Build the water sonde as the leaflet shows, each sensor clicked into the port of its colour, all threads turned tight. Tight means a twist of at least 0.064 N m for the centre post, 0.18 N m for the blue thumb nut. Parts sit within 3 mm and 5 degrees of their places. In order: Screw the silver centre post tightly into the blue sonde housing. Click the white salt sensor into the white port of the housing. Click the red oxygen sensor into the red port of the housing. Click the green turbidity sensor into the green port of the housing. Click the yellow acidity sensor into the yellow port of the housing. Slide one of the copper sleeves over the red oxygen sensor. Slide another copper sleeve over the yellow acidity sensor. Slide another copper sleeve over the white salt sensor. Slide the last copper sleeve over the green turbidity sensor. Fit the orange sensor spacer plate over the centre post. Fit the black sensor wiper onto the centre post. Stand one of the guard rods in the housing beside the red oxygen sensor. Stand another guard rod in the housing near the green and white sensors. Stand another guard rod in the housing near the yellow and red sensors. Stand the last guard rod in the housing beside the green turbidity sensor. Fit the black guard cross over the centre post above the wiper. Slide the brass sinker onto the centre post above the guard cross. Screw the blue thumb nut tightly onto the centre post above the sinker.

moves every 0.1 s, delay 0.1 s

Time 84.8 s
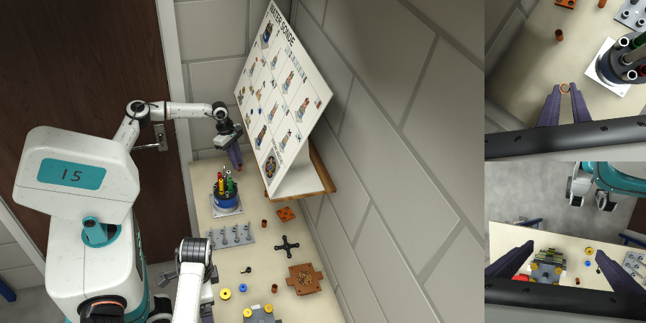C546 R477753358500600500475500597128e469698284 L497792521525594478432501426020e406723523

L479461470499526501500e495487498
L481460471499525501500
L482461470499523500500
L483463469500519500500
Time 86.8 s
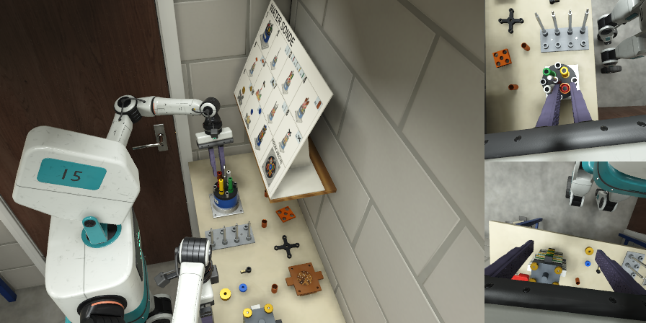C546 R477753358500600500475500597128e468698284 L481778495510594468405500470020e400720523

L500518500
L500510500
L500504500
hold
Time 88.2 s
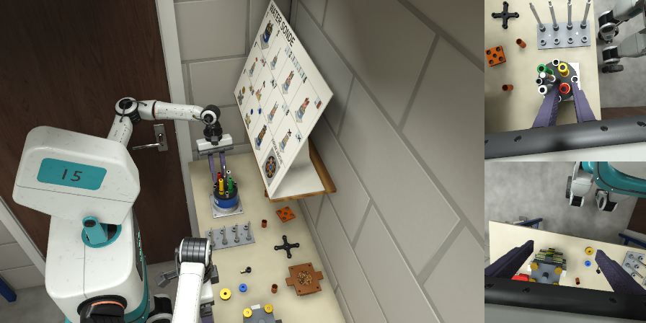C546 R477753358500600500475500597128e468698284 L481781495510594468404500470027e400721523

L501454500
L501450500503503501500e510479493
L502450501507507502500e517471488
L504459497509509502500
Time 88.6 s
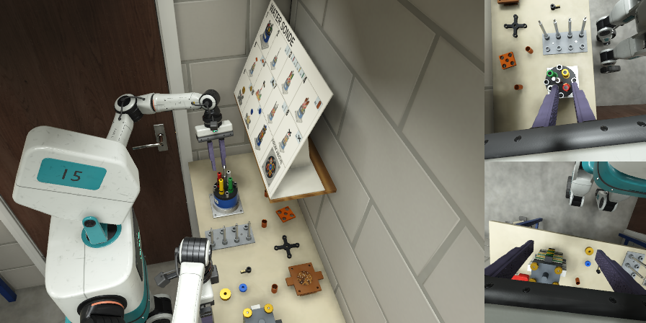C546 R477753358500600500475500597128e468698284 L482761495508595470404500474027e405712520

L507474490509509502500
L509494481509510502512
L510514472512512502500
L511527468514514501500
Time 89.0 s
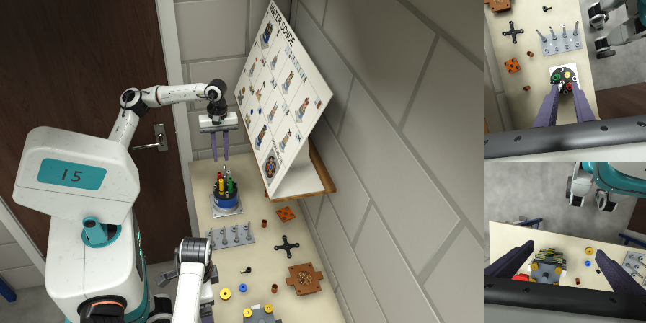C546 R477753358500600500475500597128e468699284 L485753489502599484401500489027e414705514

L513533467516516500500
L516535469517517499500e531489479
L519535470517517498500
L526532474516517497500
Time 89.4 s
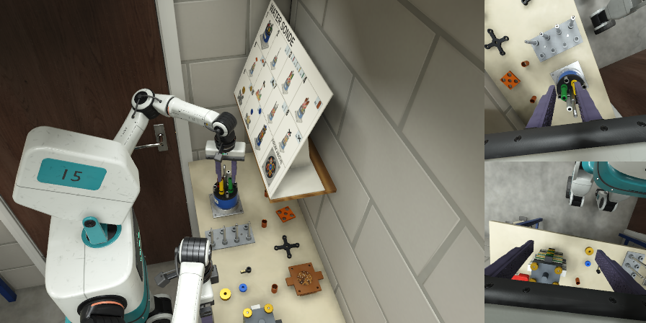C546 R477753358500600500475500597128e468699284 L491767475501600509401500513039e428701505

L533531478515517496500
L540529483515516495500
L545526489514515494500
L546527494512514493500e529509472
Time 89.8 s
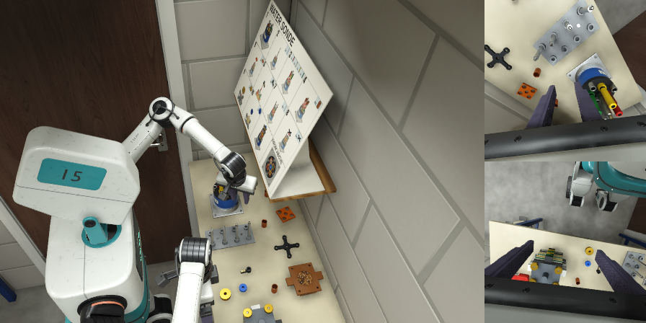C546 R477753358500600500475500597128e468699284 L507781465512594532407499538039e445702491

L543531498511513493500
L534534501508510494500
L522537502504506496500
L511533502502502498500
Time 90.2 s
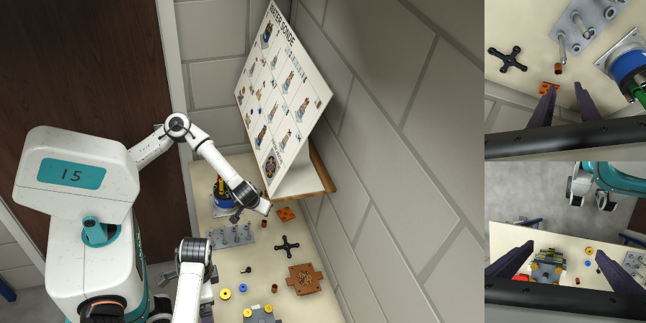C546 R477753358500600500475500597128e469698284 L523795464525587542415499553039e455710482

L504524501
L501514501
hold
L499501501
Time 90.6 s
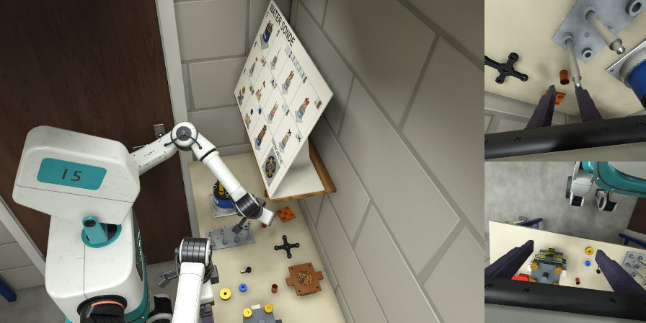C546 R477753358500600500475500597128e469698284 L525805464527587542416500554039e457714481

hold
hold
L500507500
L500515500
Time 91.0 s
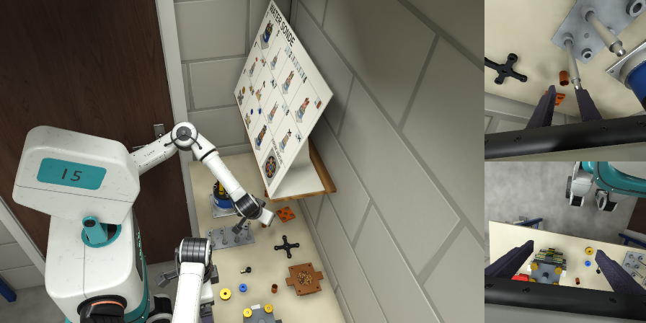C546 R477753358500600500475500597128e469698284 L525805464527587542416500554039e457714481

L500516500
L500512500
L500506500
hold
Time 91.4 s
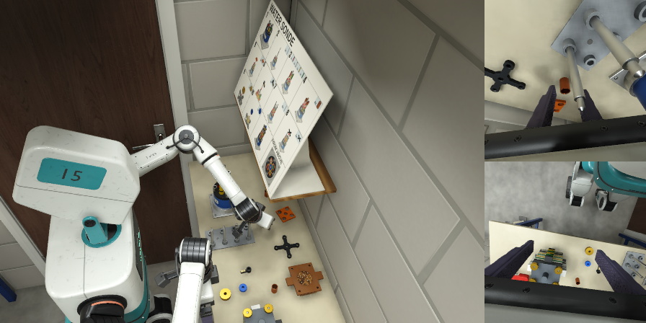C546 R477753358500600500475500597128e469698284 L525811464527587542416500554039e458717481

L500500500
L500500500500501500461
hold
hold
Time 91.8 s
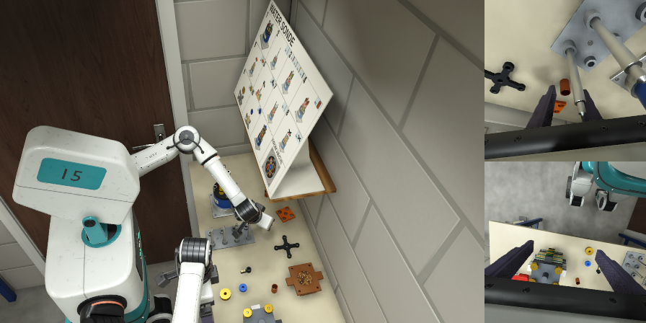C546 R477753358500600500475500597128e469698284 L525811464527587542416500555033e458717481

hold
hold
hold
L497493501
L491481502
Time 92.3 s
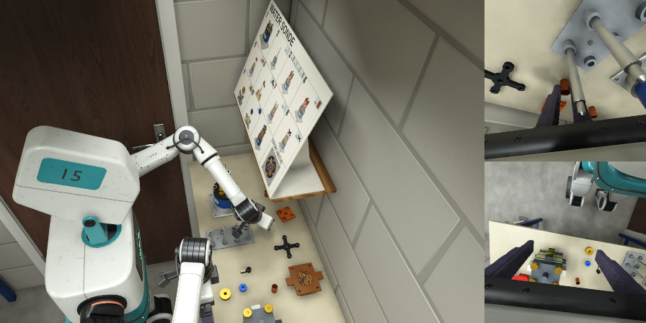C546 R477753358500600500475500597128e469698284 L525811465527587542416500555019e457717482

L482469505
L471463508
L465461510e472470520
L464460512e468471520
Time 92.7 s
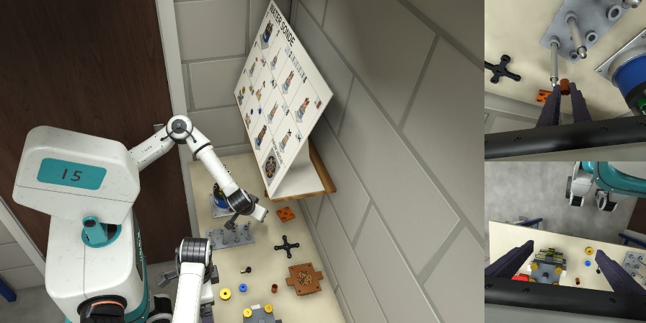C546 R477753358500600500475500597128e469698284 L515797467528586542416501555019e448705490

L465459513e466475520
L467458514500499501500
L468458517
L470459520
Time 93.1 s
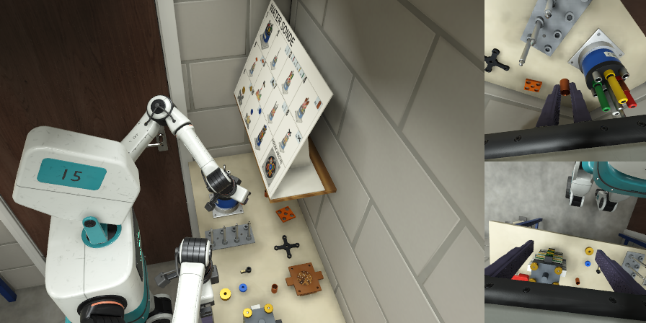C546 R477753358500600500475500597128e468699284 L500778473528587542416501555019e431696499

L470464523
L469473524
L473485521
L482498514e481503510
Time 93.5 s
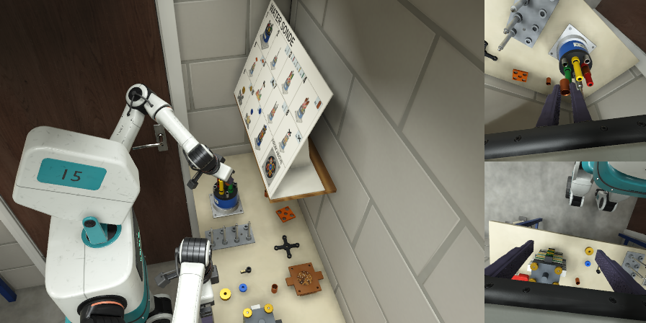C546 R477753358500600500475500597128e468699284 L487764483528587541416501555019e415696509

L492504507
L498503502
hold
hold
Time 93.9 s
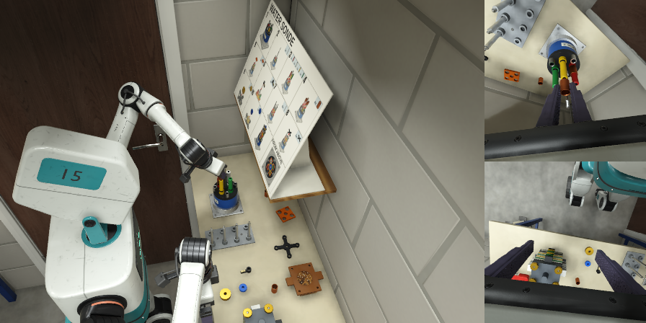C546 R477753358500600500475500597128e468698284 L484765486527587542416500554019e413696510

hold
L500502500
L500505500
L500509500
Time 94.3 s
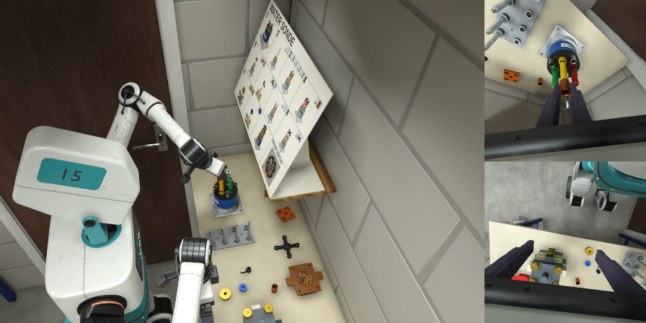C546 R477753358500600500475500597128e469698284 L484766486527587542416500554019e413696510

L500512500
L500519500
L499525500
L500527500
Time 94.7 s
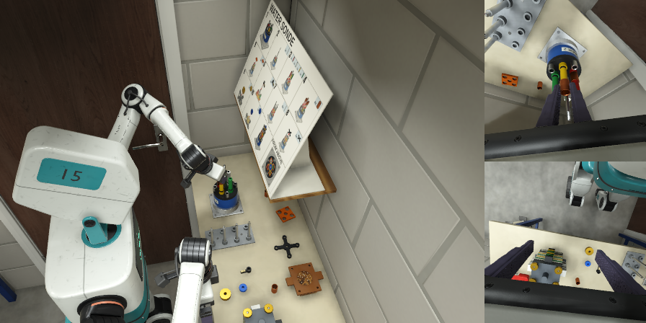C546 R477753358500600500475500597128e468698284 L483775486527587542416500554019e415699511

L500526500e509516505
L500519499e507515505
L500510500
L500503500
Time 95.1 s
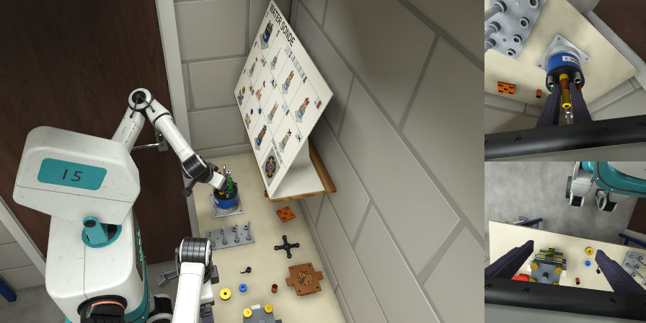C546 R477753358500600500475500597128e468699284 L484783486527587542416500554019e418704512

hold
hold
L500500500500500500510
L500500500500500500508
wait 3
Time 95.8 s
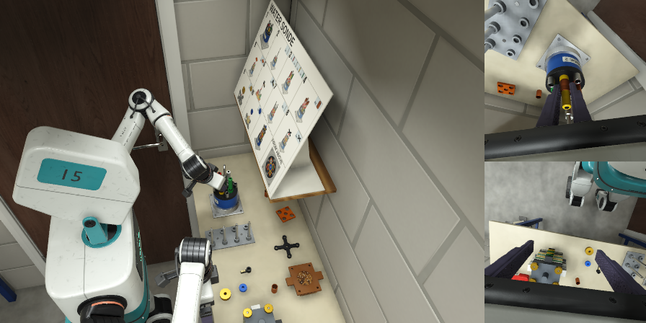C546 R477753358500600500475500597128e468699284 L483783486527587542416500554029e418704512

hold
L500498500
L500487500
L500474500
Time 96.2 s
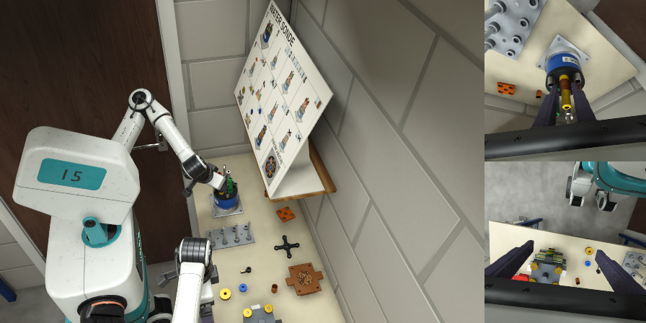C546 R477753358500600500475500597128e468699284 L483782486527587542416500554027e418704512

L500466499500499500500
L500468496499498501500
L500486484497493502500
L500507472494486503500e527487480
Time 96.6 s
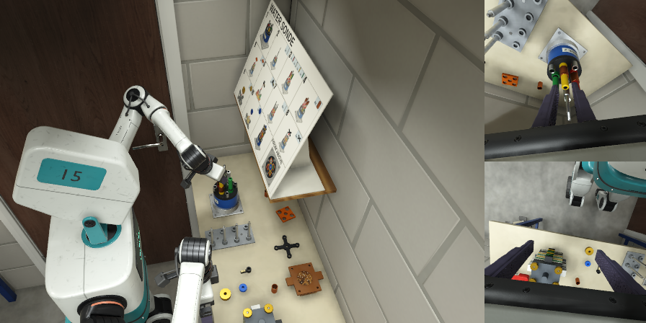C546 R477753358500600500475500597128e468699284 L483769484525587541414500552027e418699510

L502524464491479504500
L505535463488474504511
L509541467486472503500
L513541474484471502500
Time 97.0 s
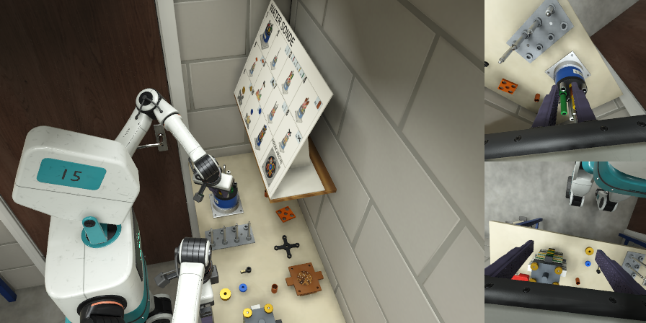C546 R477753358500600500475500597128e469698284 L485781469507594533402500520027e434700501

L519540485484470500500
L525538496484469498500e509525506
L529533508484469495500
L532527517485469493500
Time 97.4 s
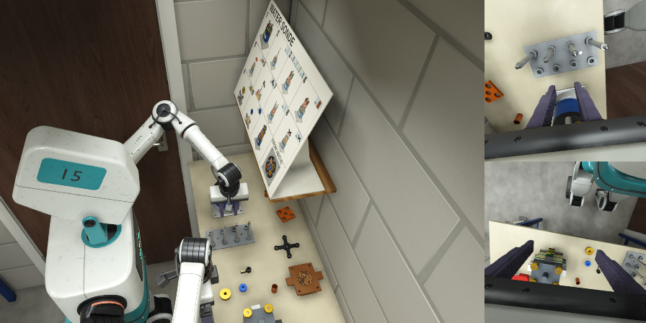C546 R477753358500600500475500597128e468699284 L494798463496599510404499473038e440711502

L534521524486469492500
L535516529487470491500
L535509535489470489500
L535504539491471488500
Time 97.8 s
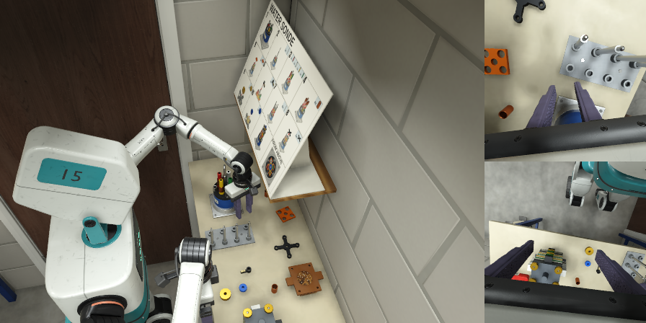C546 R477753358500600500475500597128e468699284 L509807474508599490426499432038e436721509

L533499543492473488500e487507511
L531495544494477489500
L527492541497484492500
L521492536499492495500
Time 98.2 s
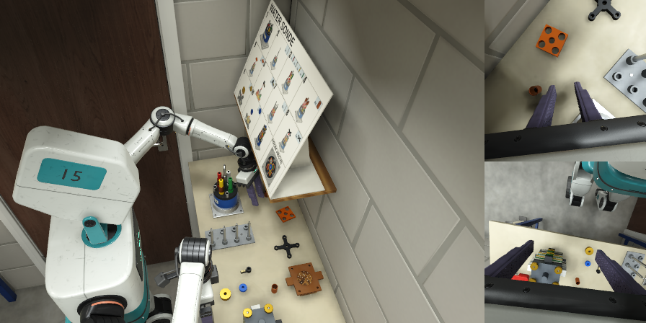C546 R477753358500600500475500597128e468699284 L523806493528595486457499410038e432724512

L514496525500497498500
L507501515
L504501506
L501501502
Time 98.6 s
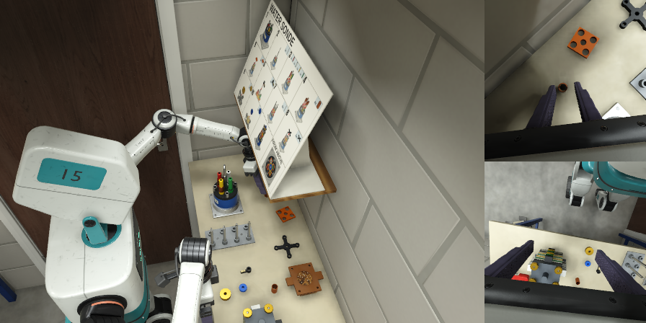C546 R477753358500600500475500597128e468699284 L529804502531594487461500408038e434726511

hold
hold
L500508500
L500515501
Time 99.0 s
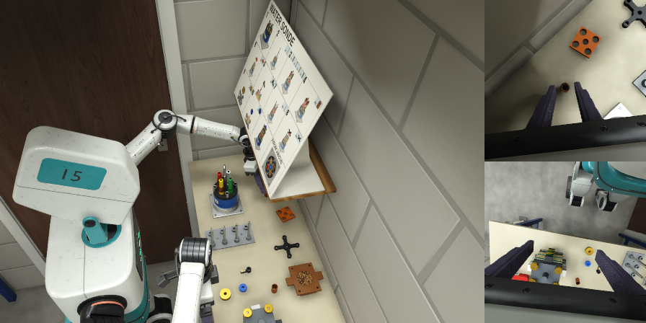C546 R477753358500600500475500597128e468698284 L529806503531594487461500408038e434727511

L500516501
L500512500500500500462
L499507500
L500502500
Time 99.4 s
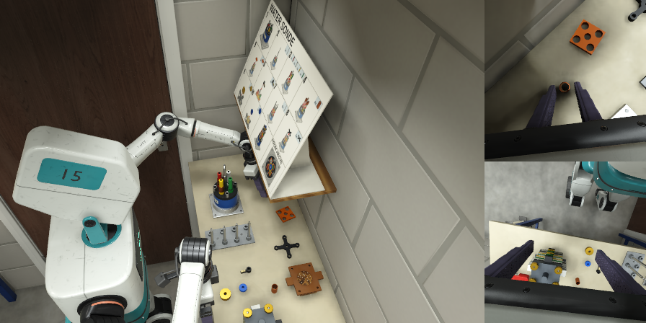C546 R477753358500600500475500597128e468698284 L529811503531594487461500408038e435729511

hold
hold
hold
L498499500
L491491502500501500500
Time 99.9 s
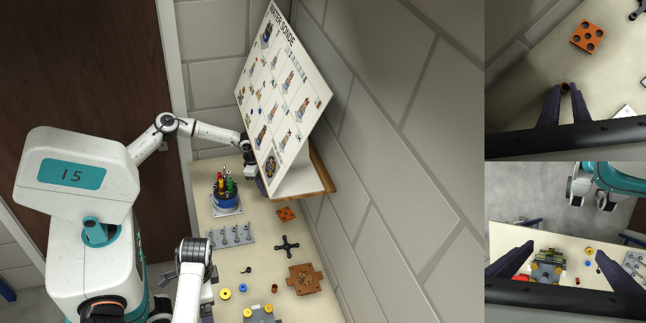C546 R477753358500600500475500597128e468699284 L528811503531594487461500408019e434729512

L482482505500503500500
L469477508500509500500
L458476510499514500500
L453476510499518500500
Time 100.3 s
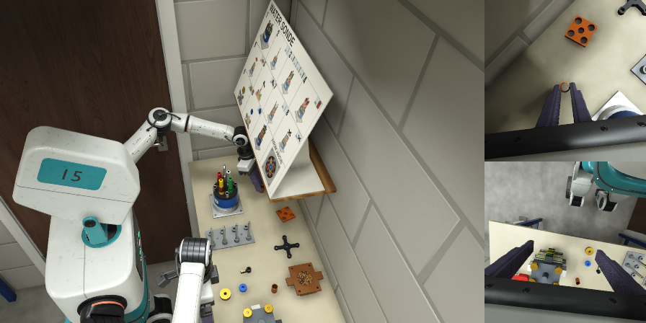C546 R477753358500600500475500597128e468699284 L518804506530594485453501412019e421726518

L452475509500521501500
L454471507500522501500e465495509
L457466505499523501500
L464460502499524501500
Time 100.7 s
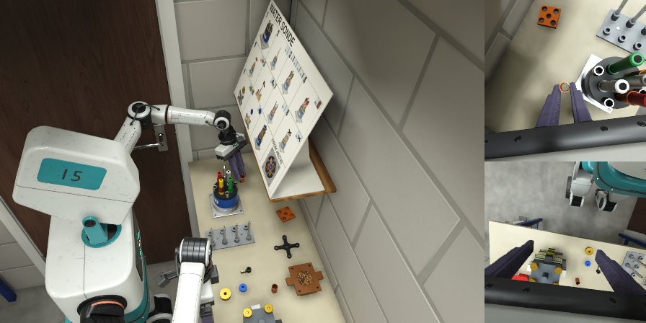C546 R477753358500600500475500597128e468699284 L498791509525594476428501430019e405725523

L472455498500523501500
L483451490500521501500
L494452482500520501500
L503463474500516501500
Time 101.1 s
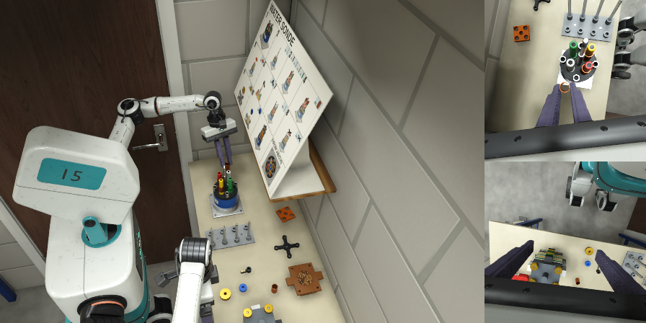C546 R477753358500600500475500597128e468698284 L487771507515594469409500458019e405720522

L508477471500511501500e517484492
L506495480
L503507490
L501508497
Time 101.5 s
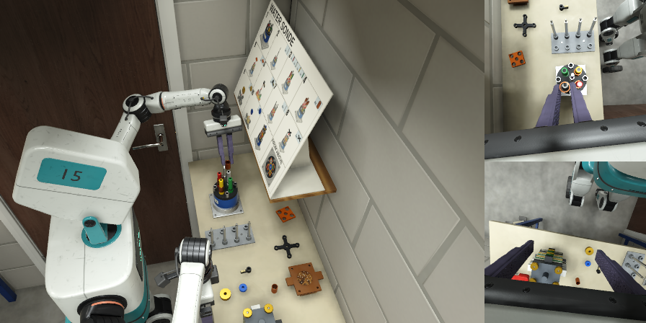C546 R477753358500600500475500597128e469698284 L490764497509594468405499470019e410716520

hold
hold
hold
L501502501
